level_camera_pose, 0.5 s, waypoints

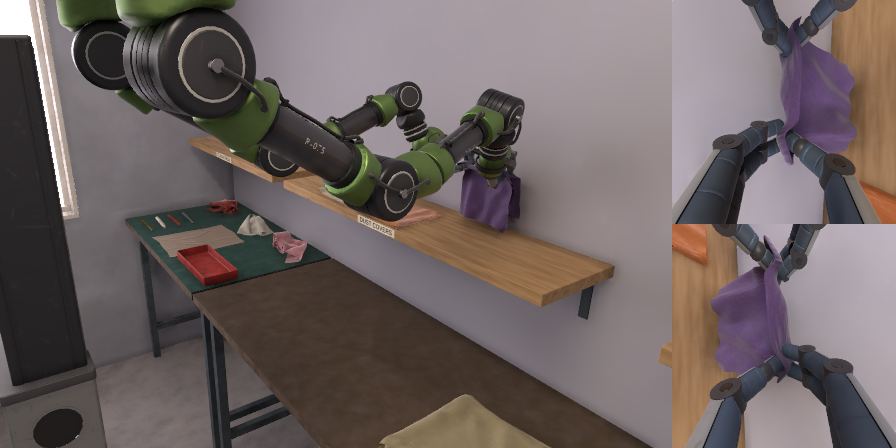R 395 293 1212, 45 45 77, 40 -87 27, 0, tips 0 -6 145, 12 6 147, -12 8 146. L 331 293 1308, 89 44 13, -40 88 -26, 0, tips 0 5 146, 12 -8 148, -12 -7 148. Base. Camera 1607, 0 33 94, 100 0 0
R599573553545545577540413527000t500500500i500500500m500500500 L583573577589544513460588474000t500500500i500500500m500500500 B500500500

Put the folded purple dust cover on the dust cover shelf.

R577597538540553574548419532000t500523486i500481490m500483492 L560597562584553510452582468000t500475485i500521490m500521490
